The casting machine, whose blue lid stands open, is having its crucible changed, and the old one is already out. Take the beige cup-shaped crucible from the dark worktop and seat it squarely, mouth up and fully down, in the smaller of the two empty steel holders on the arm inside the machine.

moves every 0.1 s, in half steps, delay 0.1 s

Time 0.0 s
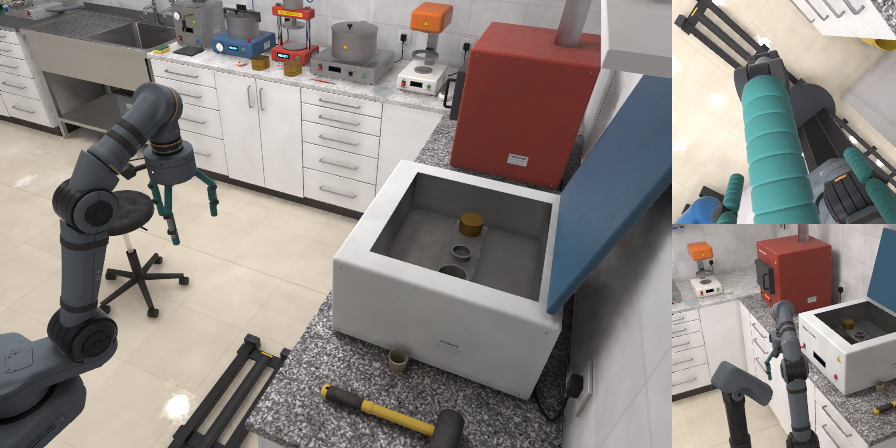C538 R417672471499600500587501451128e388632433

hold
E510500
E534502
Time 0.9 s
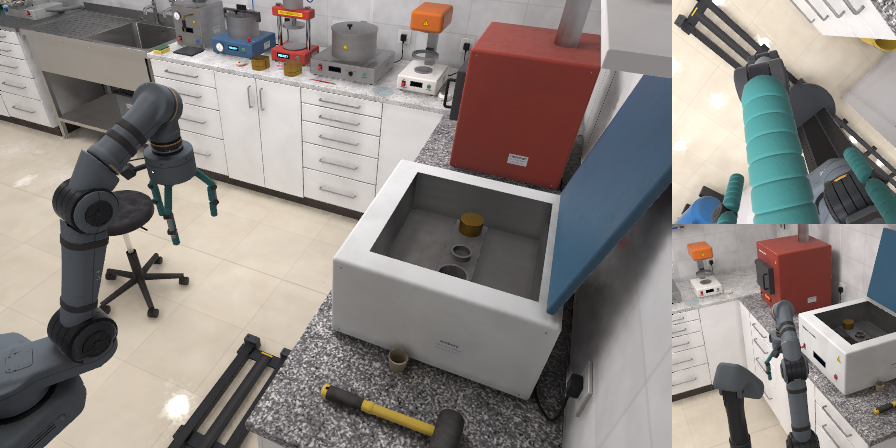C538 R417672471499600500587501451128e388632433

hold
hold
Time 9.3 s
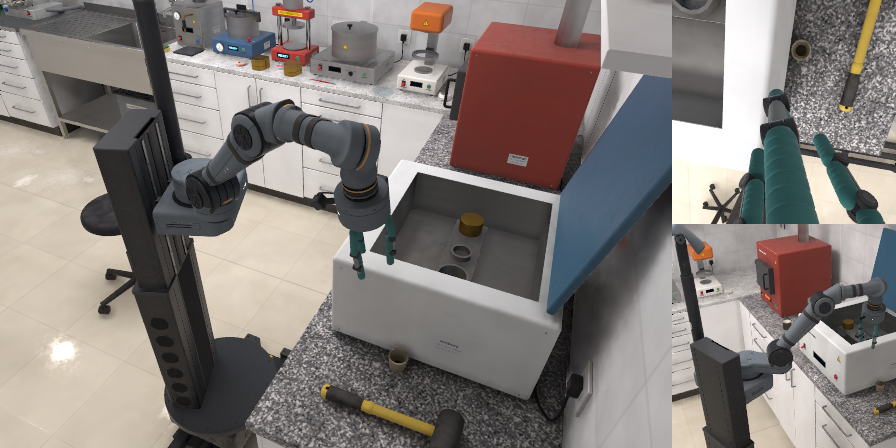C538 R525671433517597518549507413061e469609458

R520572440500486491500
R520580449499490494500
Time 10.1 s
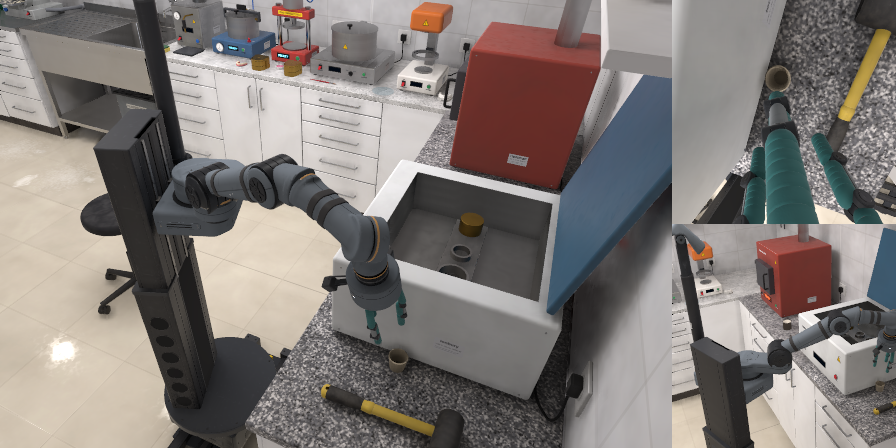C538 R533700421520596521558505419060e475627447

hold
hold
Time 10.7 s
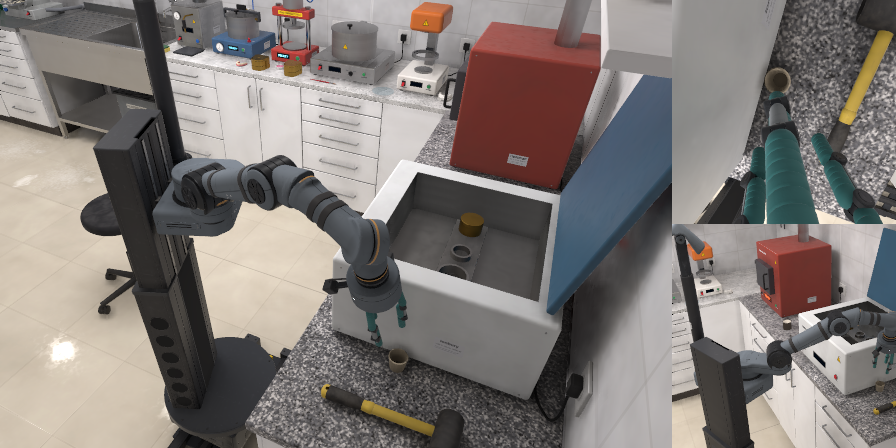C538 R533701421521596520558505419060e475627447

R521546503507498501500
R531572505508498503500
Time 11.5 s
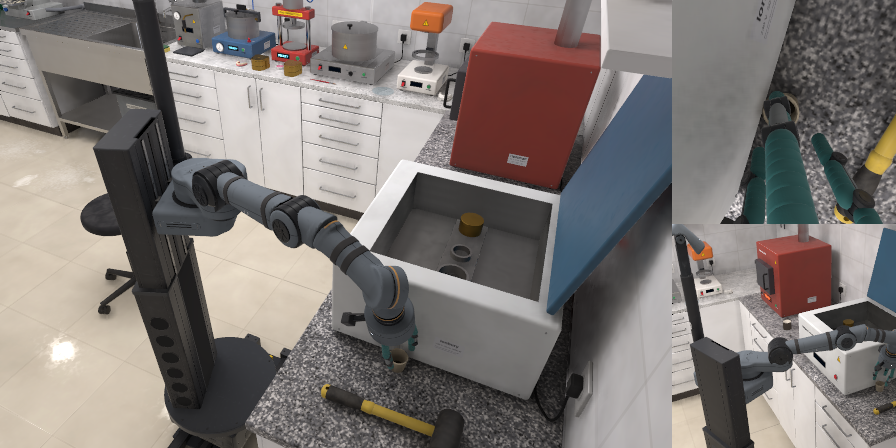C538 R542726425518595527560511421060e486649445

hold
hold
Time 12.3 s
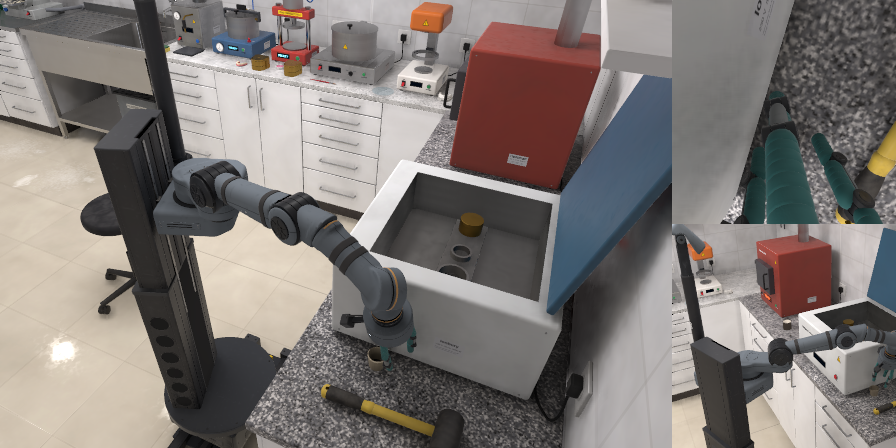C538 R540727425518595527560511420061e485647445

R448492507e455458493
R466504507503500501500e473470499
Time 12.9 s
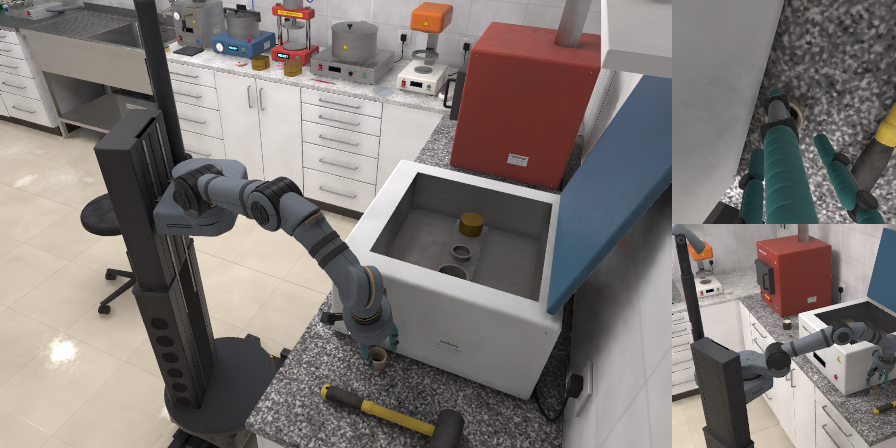C538 R531728427518595527559511420065e476637444

hold
R504514503
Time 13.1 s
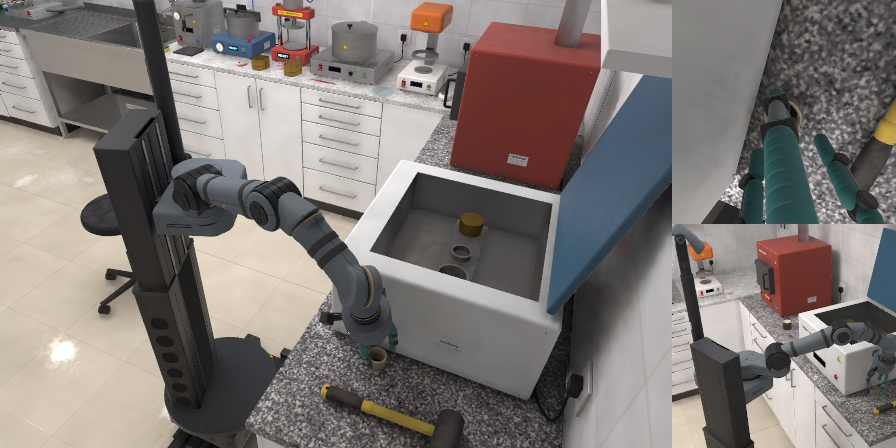C538 R530728427518595527559511420065e476637444

R505528506
R504534509
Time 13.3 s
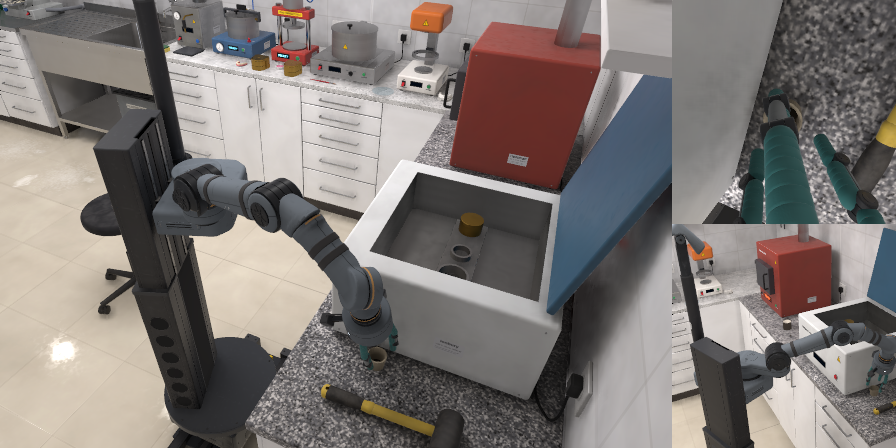C538 R531731427518595527559512420065e476639444

R505532511
R506526508
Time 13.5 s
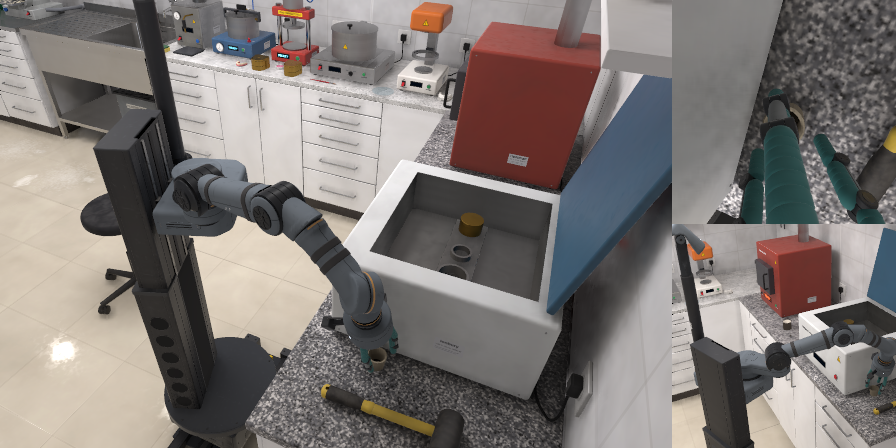C538 R531734429518595527559512420065e477641444

R504520505
R503510501
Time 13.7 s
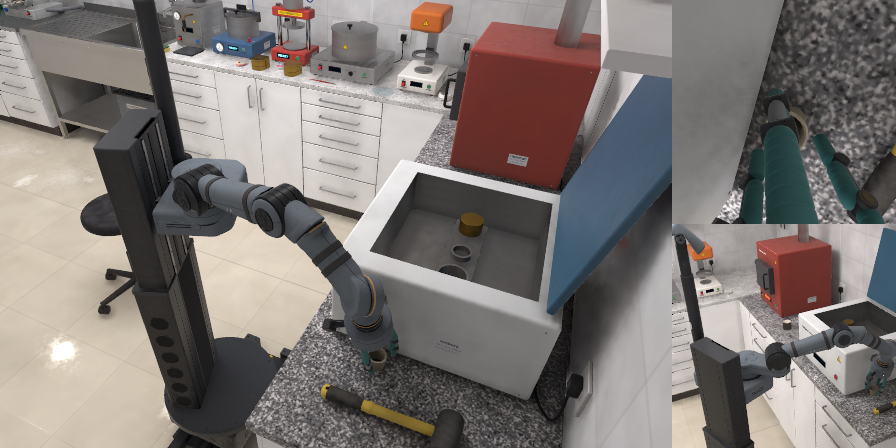C538 R532736429518595527559512420065e478642444

hold
hold
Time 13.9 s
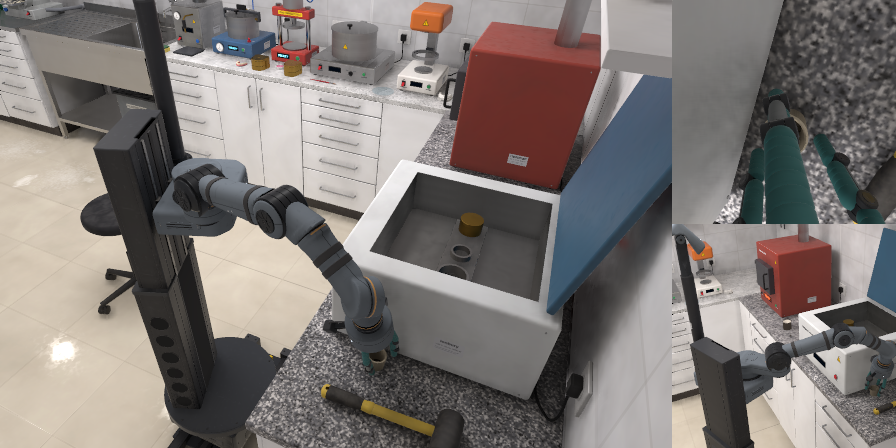C538 R532737429518595527559512420065e478642444

R500500500500500500478
hold
hold
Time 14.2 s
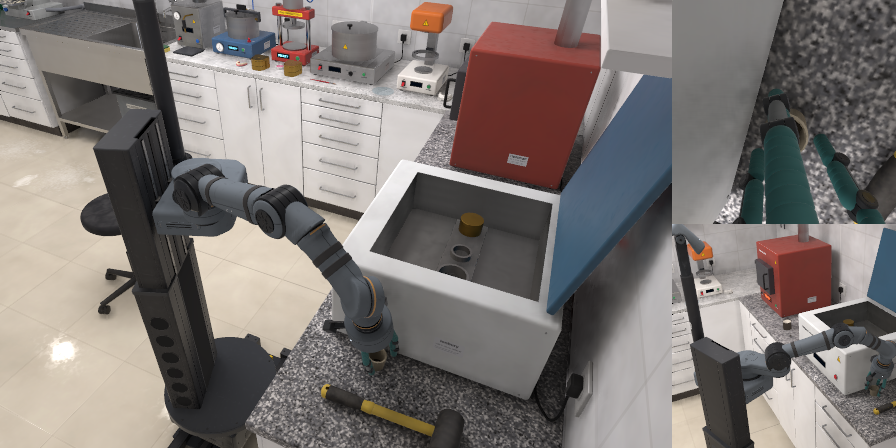C538 R532737429518595527559512420063e478642444

hold
hold
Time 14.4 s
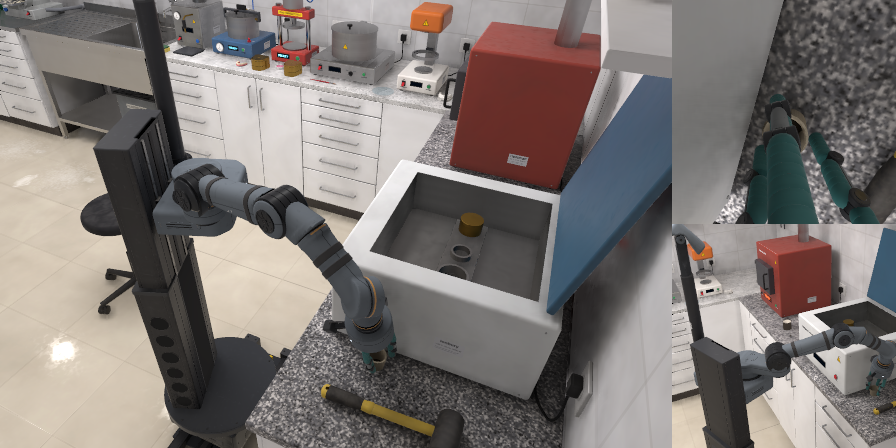C538 R532737429518595527559512420047e478642444

hold
hold
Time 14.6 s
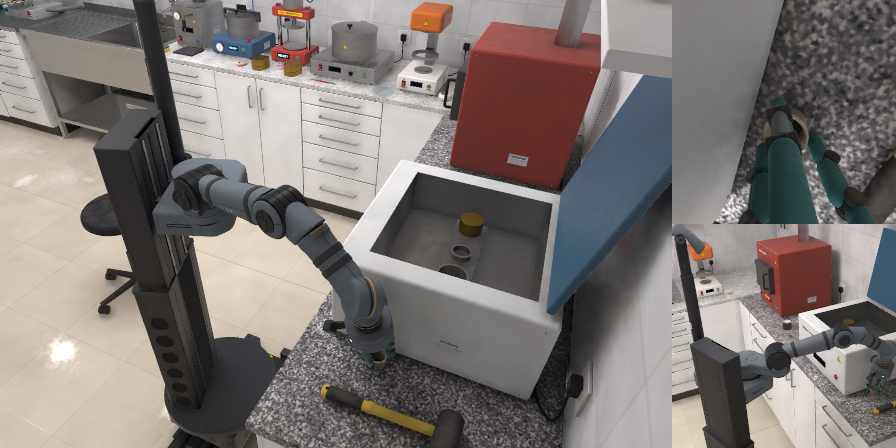C538 R532737429518595527559512420046e478642444

hold
R496484495
R493464490
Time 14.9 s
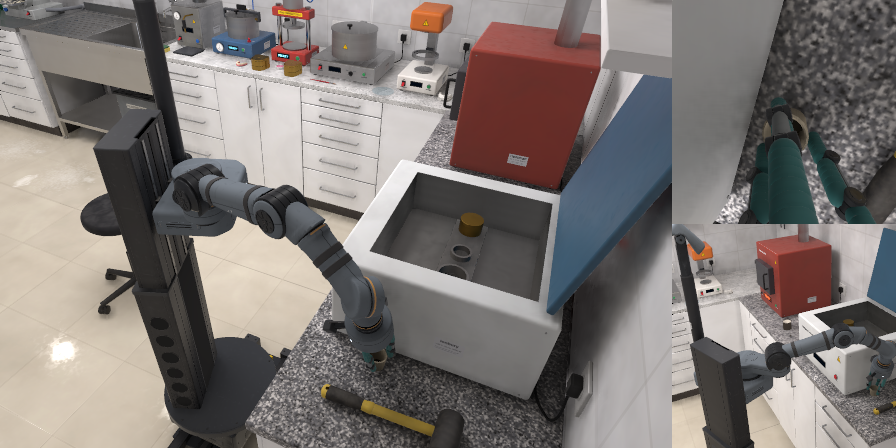C538 R532737429518595527559512420046e478642444

R489442485
R484426485500500500500
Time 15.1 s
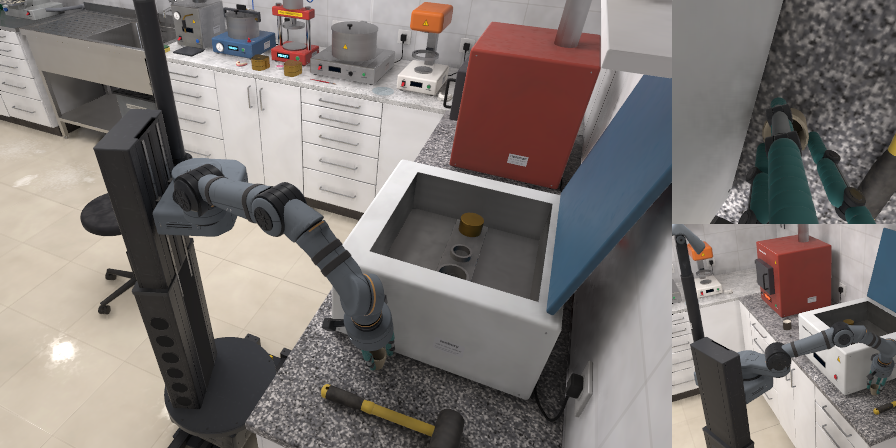C538 R531733428518595527559511420046e477640444

R482410491500502500500
R480402496500504500500
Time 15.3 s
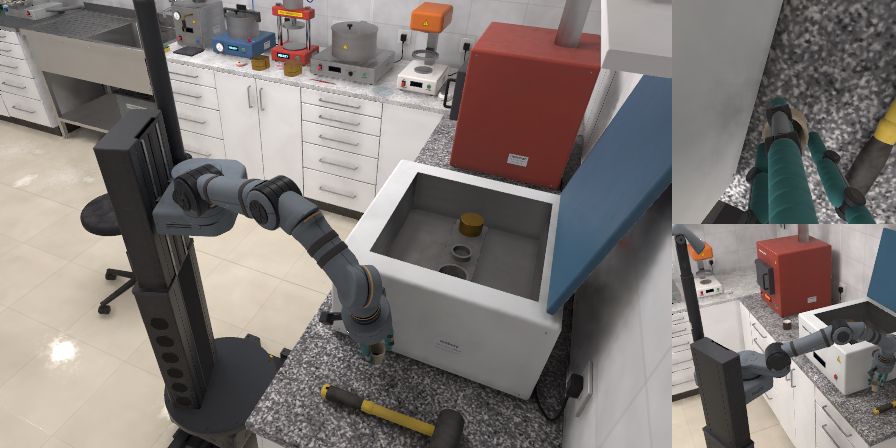C538 R530725426519595527559511420046e475635444

R480400505501506502500
R481400511503508501500
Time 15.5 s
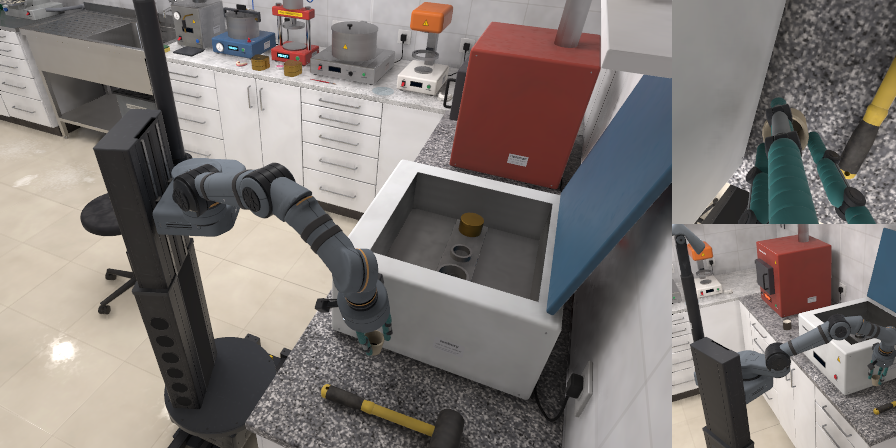C538 R527712426520595526557510419046e470625446

R482400517503508501500
R480400518501508502500
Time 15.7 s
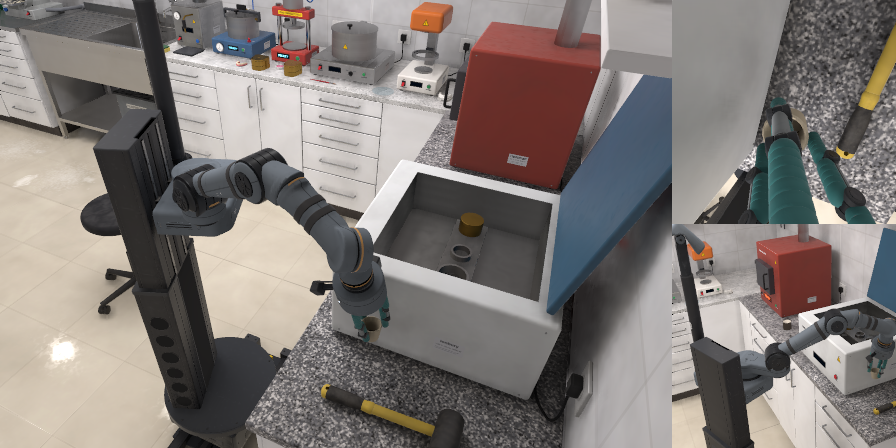C538 R525700427521594525554511417046e467618449

R482400517501508502500e474462521
R483402517501508502500
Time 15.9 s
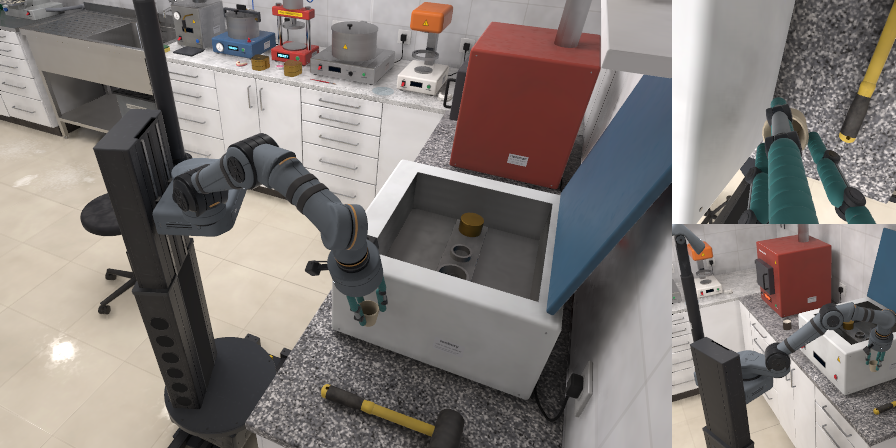C538 R523689429521595524552510415046e464613452

R488402521503508501500
R498406529503510501500
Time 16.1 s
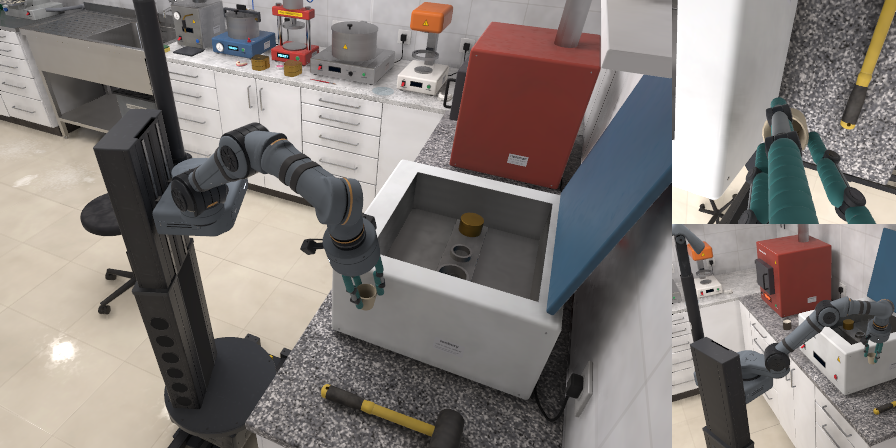C538 R521678431522595524549510413046e462610454

R515420542501516502500
R530438550500522500500
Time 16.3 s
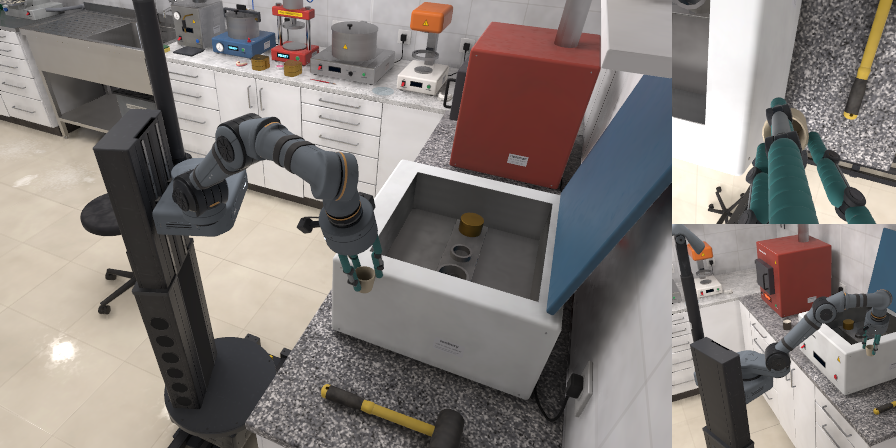C538 R521668434523595523545511411046e462606458

R543460553502526499500
R551478553502532499500
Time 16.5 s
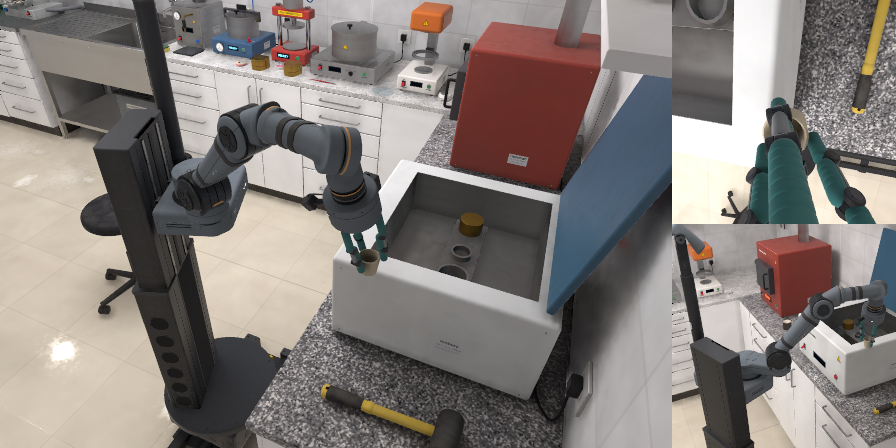C538 R525662440525595521536511407046e463604462

R561492555500534500500
R569500563500534500500
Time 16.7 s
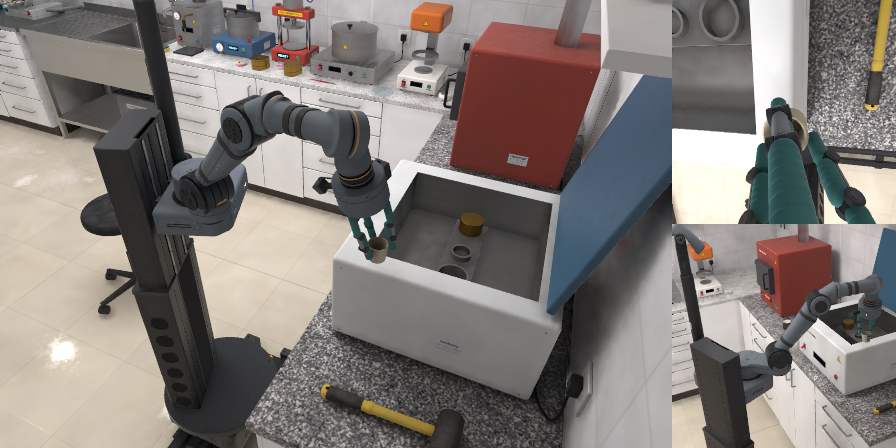C538 R531661446527595518524511404046e465602467

R575506566499536498500
R578508567501536497500
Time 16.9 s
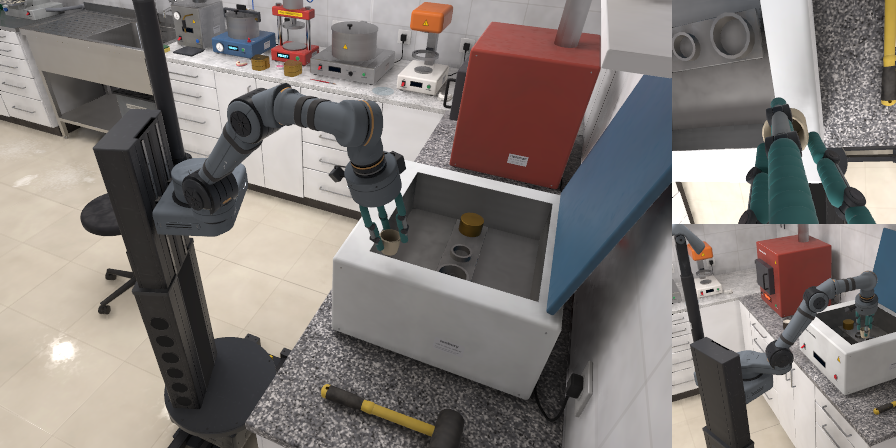C538 R539661453529595514511511401046e468601473

R576506568501534497500
R577506565499536498500
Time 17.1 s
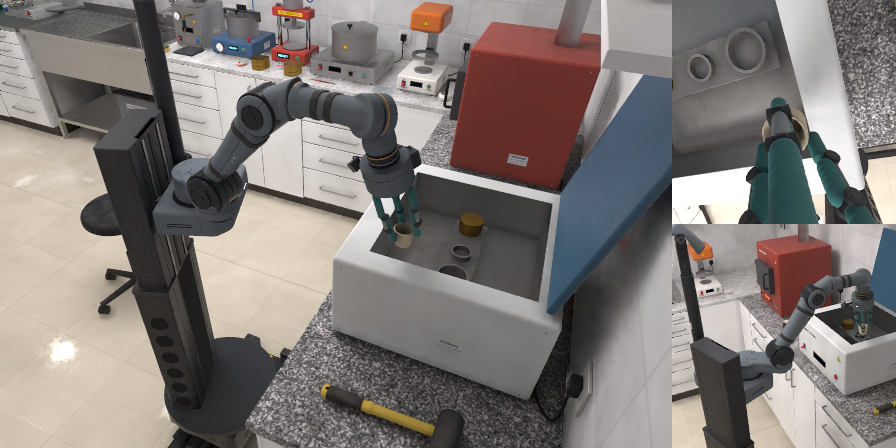C538 R545662459530595511500511401046e470601475

R577508565499536498500
R577508565499534498500
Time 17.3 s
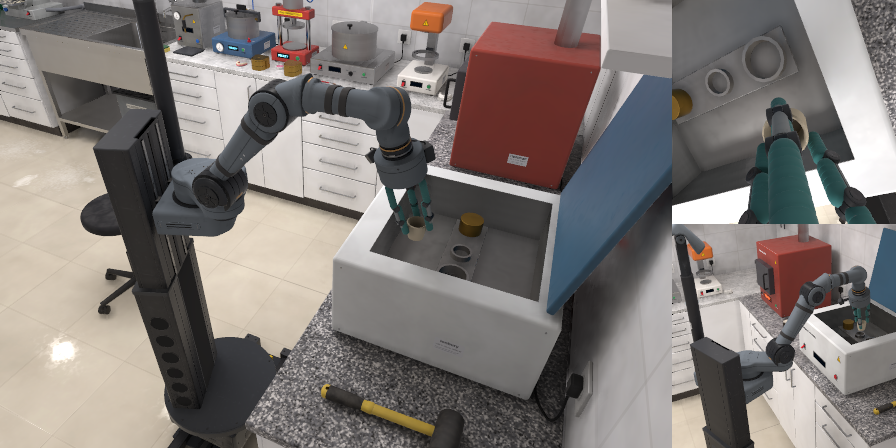C538 R556663468532595505483511402046e479602484

R575508566499536498500
R574508564499536498500e566532551
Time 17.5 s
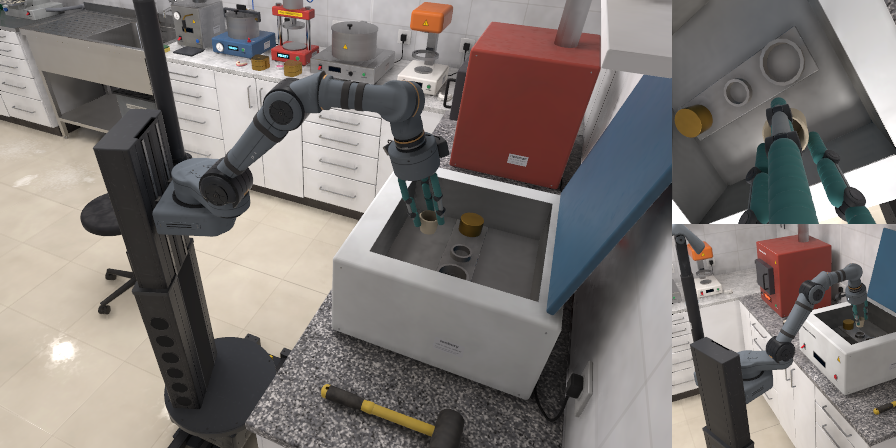C538 R564664475532595501471511405046e486605490

R567506557499530498500
R556506549501524497500
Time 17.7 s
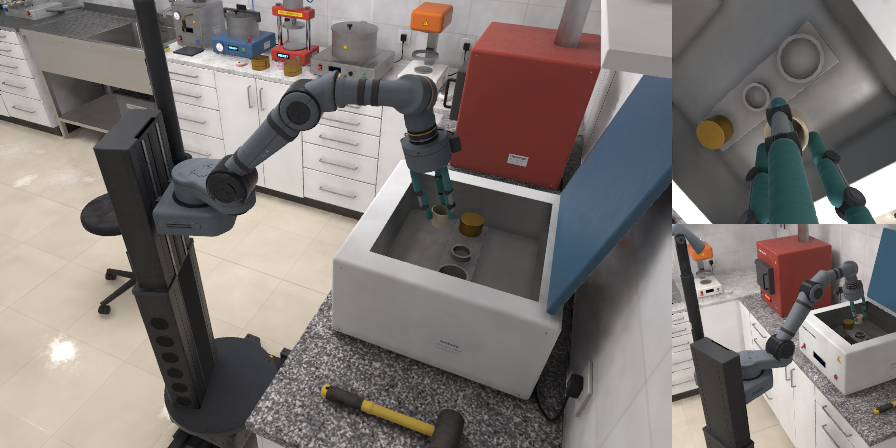C538 R572665482532595497458511410046e493609495

R543504535501520497500
R529502524500514500500
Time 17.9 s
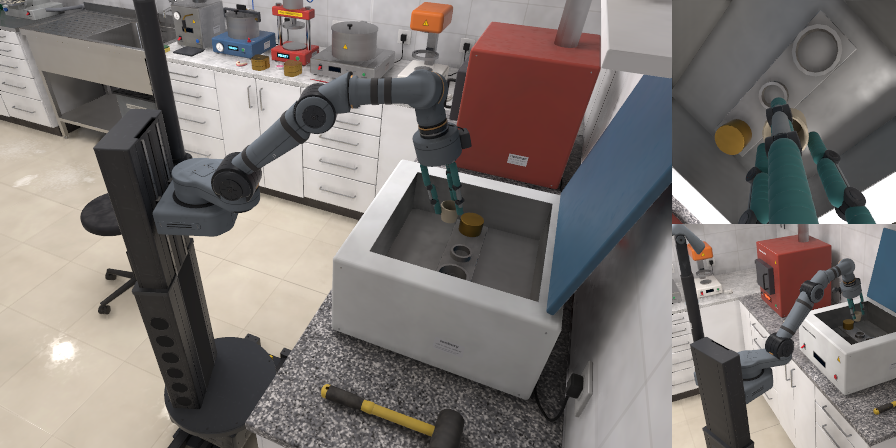C538 R578666487532595494451511414046e499612499

R515500513500506500500
hold
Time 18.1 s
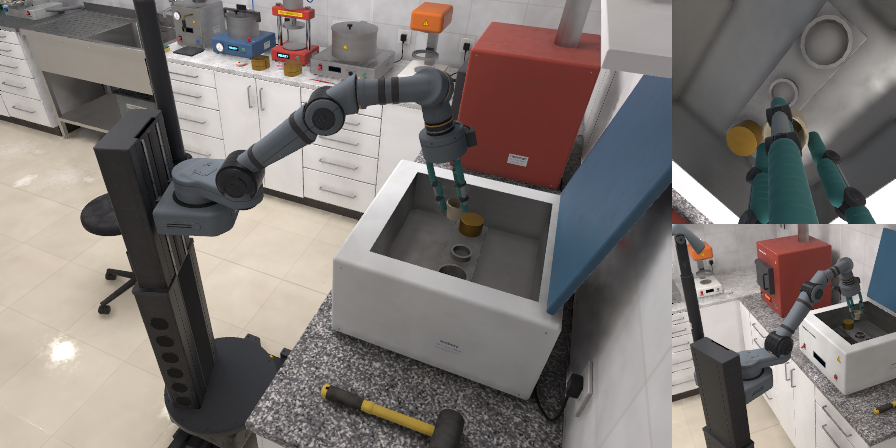C538 R580666490531595493447511416046e501614501

hold
hold
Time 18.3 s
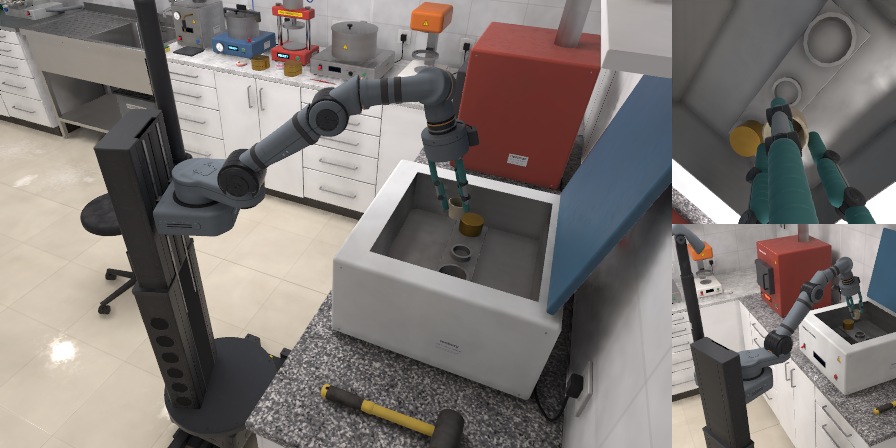C538 R581666490531595493447511416046e501614501

R508524498
R518554496
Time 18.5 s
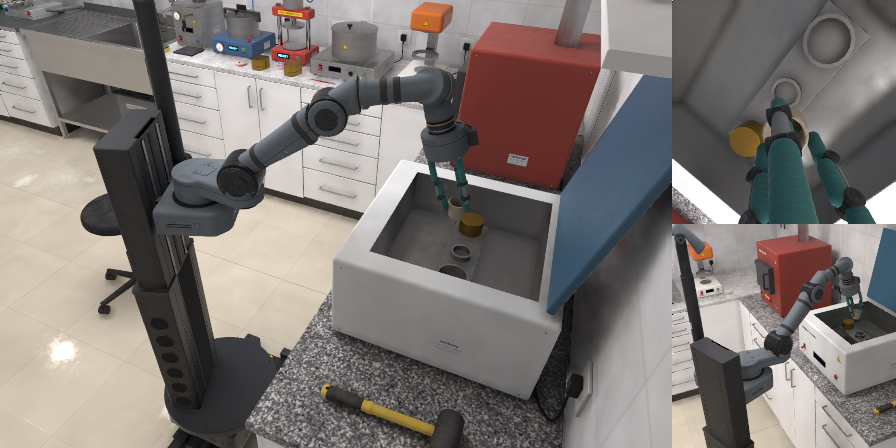C538 R581666489532594493447512416046e502614501

R525576493
R529582491
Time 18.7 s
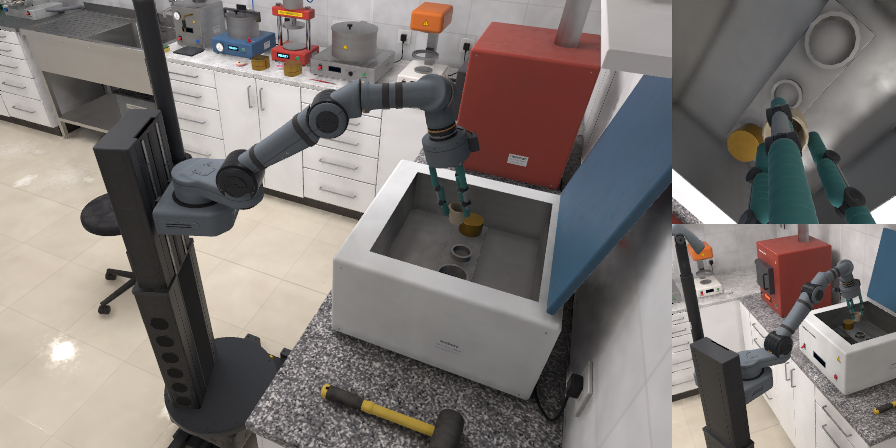C538 R582672489531595493447511416046e502616501

R525576493
R520562495
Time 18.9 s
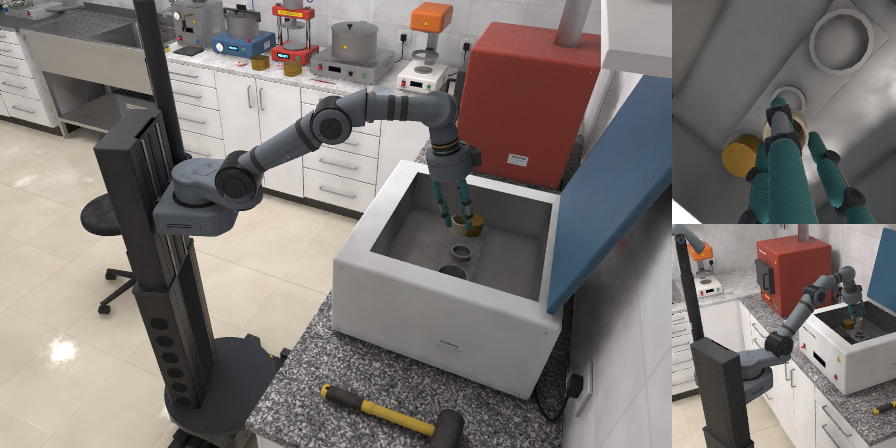C538 R585681488531595493447511416046e504619500

R514544496
R508528498
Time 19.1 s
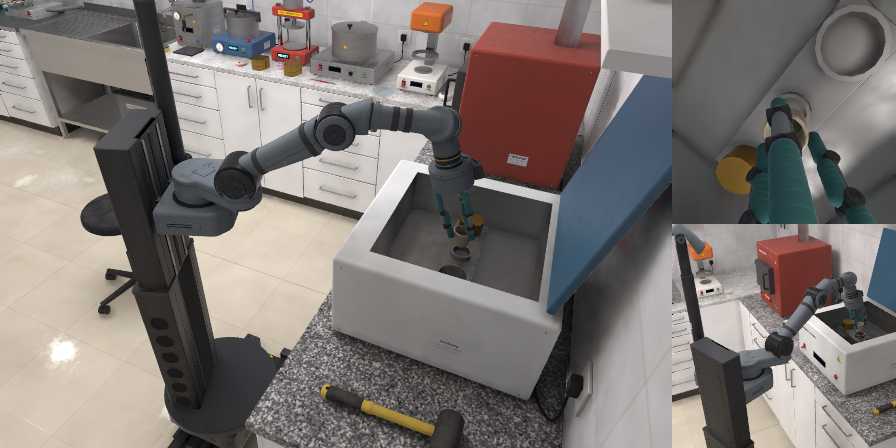C538 R588690488531595493447511416046e506623499

R504512498
hold
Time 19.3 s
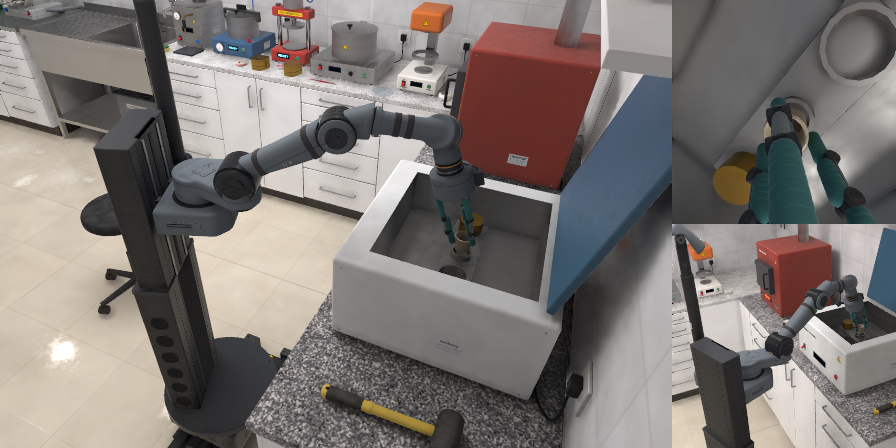C538 R589692487531595493447511416046e507624499

hold
hold
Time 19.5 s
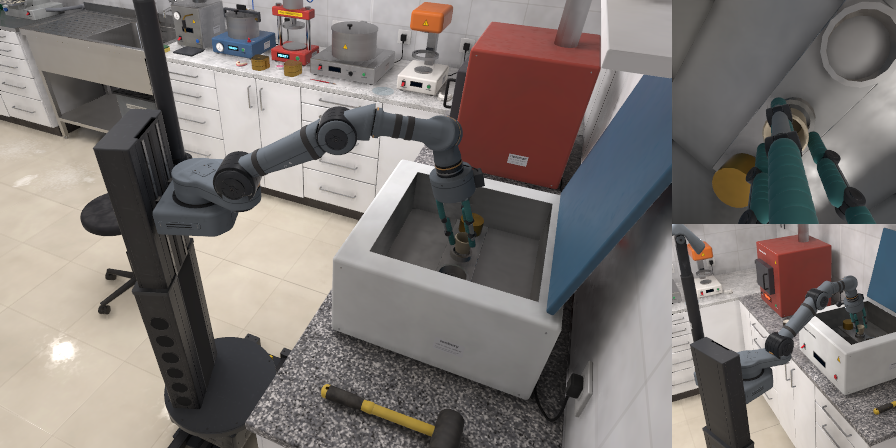C538 R589692487532595493447511416046e507624498

R500504500
R500510500
R500512500
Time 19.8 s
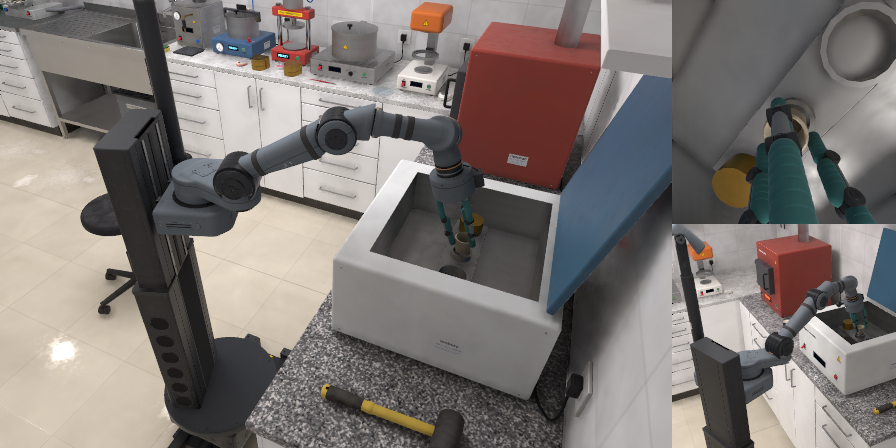C538 R589693487532595493447511416046e507624498

R501510502
R501508502
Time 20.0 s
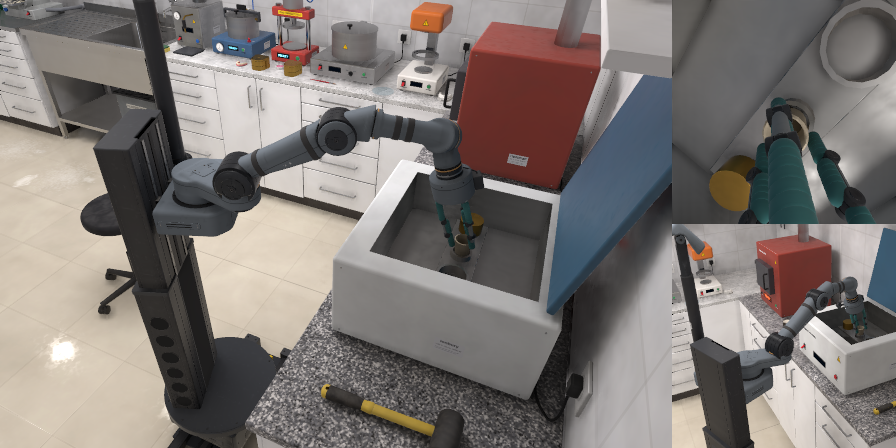C538 R589694487532595493447511416046e507624498

R498508501
R498510501
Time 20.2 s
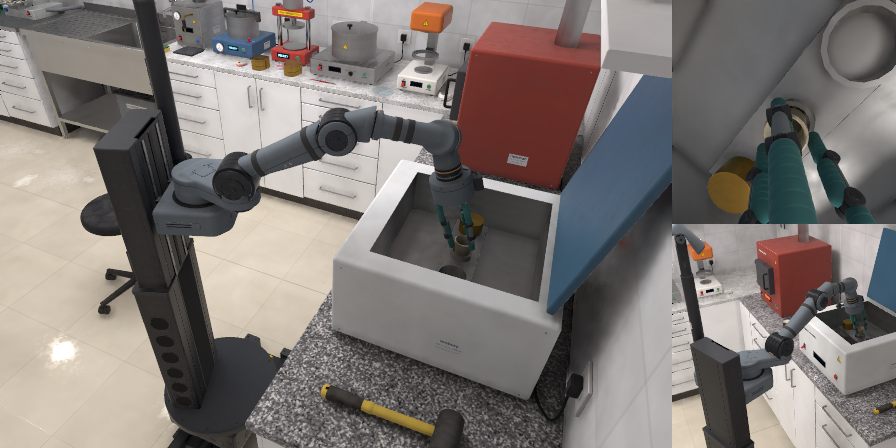C538 R589695488532595493447511416046e507625498

R499508498
R500508500
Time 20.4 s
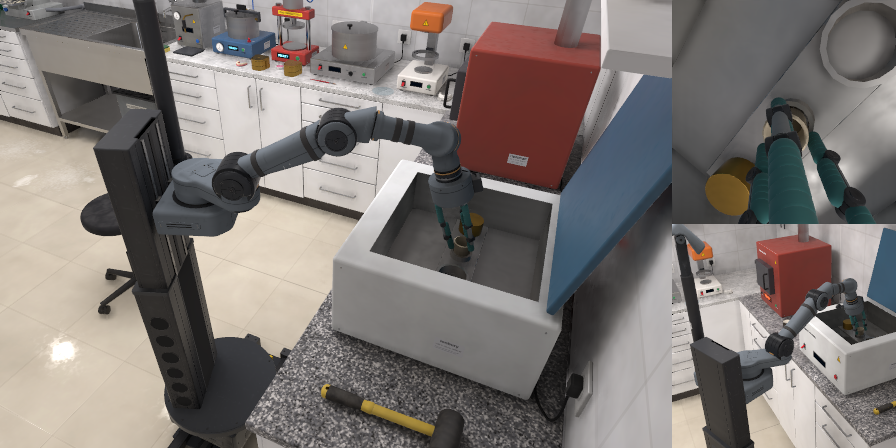C538 R589696487532595493447511416046e507625498

R500508500
R500506500
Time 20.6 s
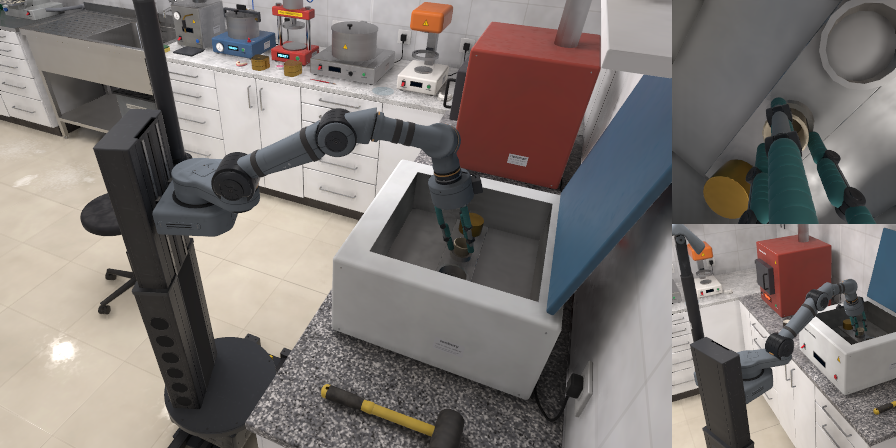C538 R589697487532595493447511416046e506625498

R500500500
hold
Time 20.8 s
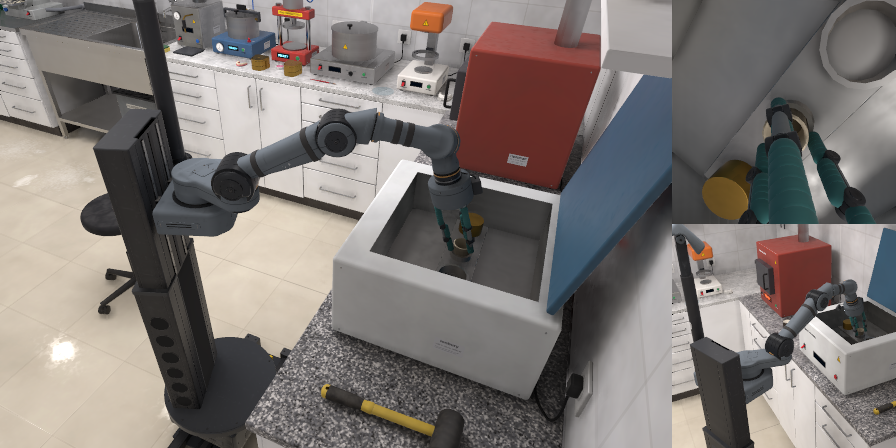C538 R589697487532595493447512416046e506625498

hold
hold
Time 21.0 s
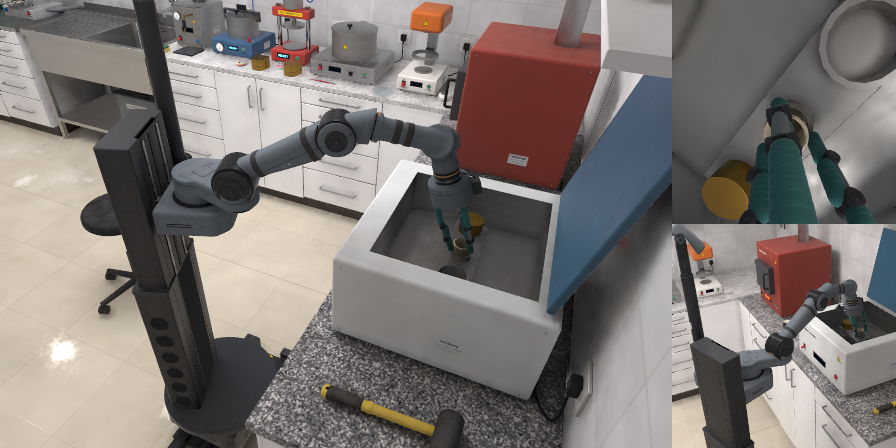C538 R589697487532595493447511416046e506625498

hold
hold
R500500500500500500517
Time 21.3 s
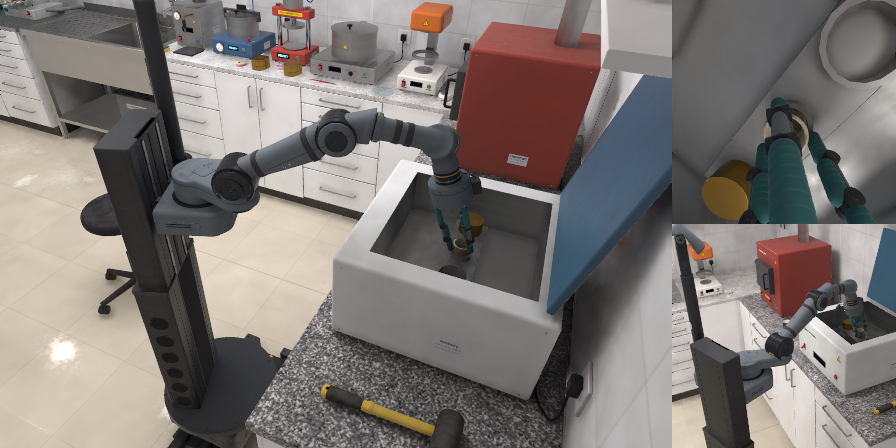C538 R589697487532595493447511416046e506625498

hold
hold
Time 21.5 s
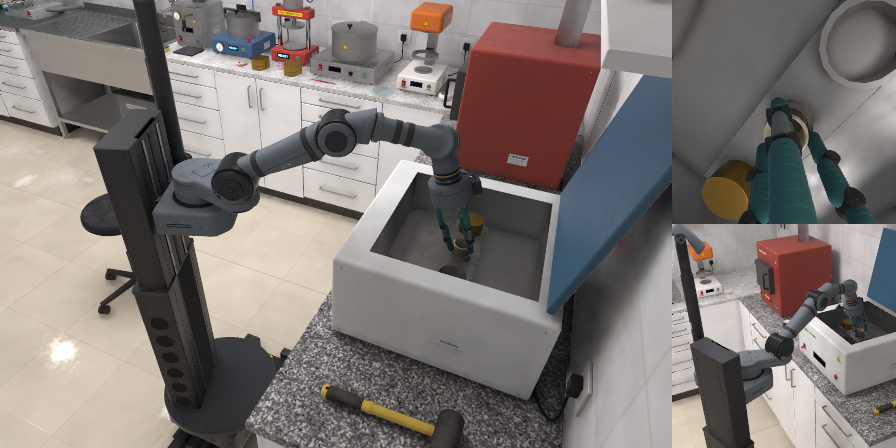C538 R589697487532595493447511416048e506625498

hold
hold
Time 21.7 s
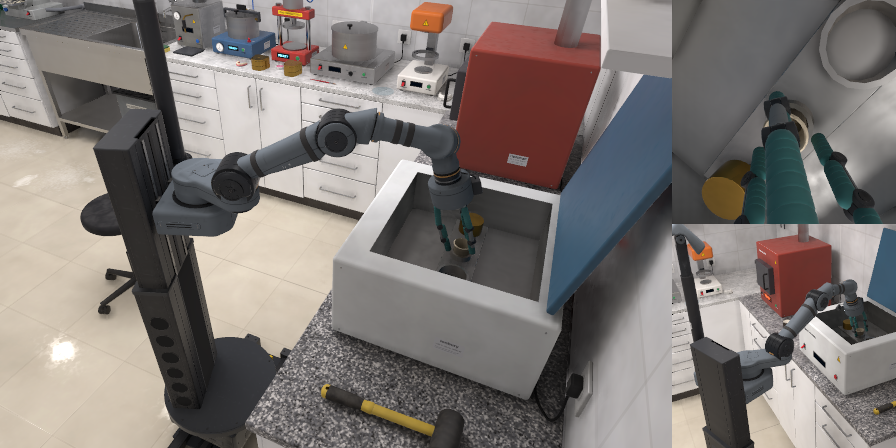C538 R589697487532595493447511416063e506625498

hold
R500498500500500500504
R496484500
